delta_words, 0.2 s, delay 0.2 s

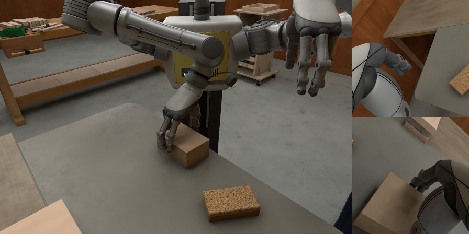R 8 403 555, 0 100 0, -76 0 -65, 95, tips 10 -4 134, 26 107 135, 7 107 135, -11 43 71. L 224 178 442, 0 100 0, 8 0 100, 104, tips 9 10 133, 26 -112 135, 7 -113 135, -11 -43 71. Camera 455, -2 52 86, 100 3 0

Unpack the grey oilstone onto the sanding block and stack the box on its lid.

R left 1 up 1 away 1 tipaway 0 close 1t500500500i500500500m500500500r500500500 L right 0 tipaway 0t500500500i500500500r500500500
